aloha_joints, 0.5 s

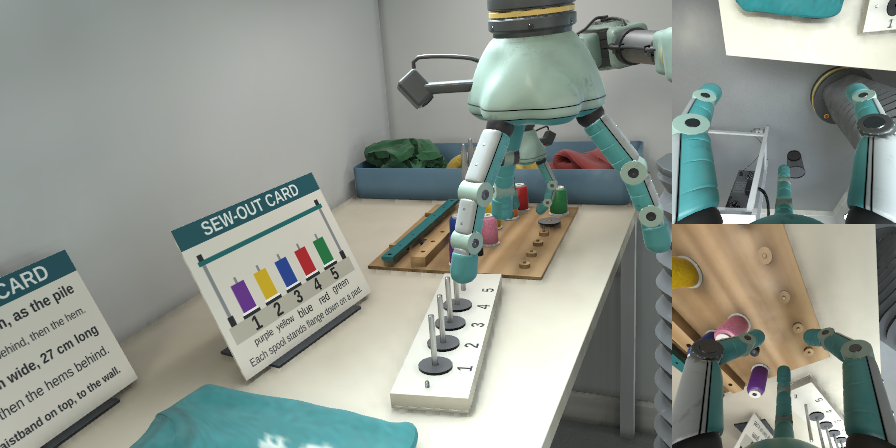R joints 81 95 -88 131 -125 101 93, 284 -446 99, 0 0 -100, -2 100 0, 52, tips 0 -33 146, 29 17 147, -30 17 146. L joints 116 42 -100 73 -120 129 -105, 554 318 322, 0 0 -100, 0 -100 0, 142, tips 0 82 147, 71 -41 147, -71 -41 147. Torso joints 321. Camera 753 822 506, -9 -95 -29, -99 12 -11
[2.023, 0.725, -1.738, 1.276, -2.096, 2.253, -1.824, 1.00, 0.000, 0.082, 0.147, 0.071, -0.041, 0.147, -0.071, -0.041, 0.147, 1.422, 1.658, -1.544, 2.280, -2.188, 1.764, 1.631, 0.36, 0.000, -0.033, 0.146, 0.029, 0.017, 0.147, -0.030, 0.017, 0.146, 0.321]

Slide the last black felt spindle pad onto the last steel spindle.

[2.017, 0.725, -1.737, 1.277, -2.097, 2.248, -1.821, 1.00, 0.000, 0.082, 0.147, 0.071, -0.041, 0.147, -0.071, -0.041, 0.147, 1.453, 1.977, -1.689, 2.147, -2.134, 1.611, 1.297, 0.37, 0.000, -0.033, 0.146, 0.029, 0.016, 0.147, -0.030, 0.017, 0.146, 0.324]
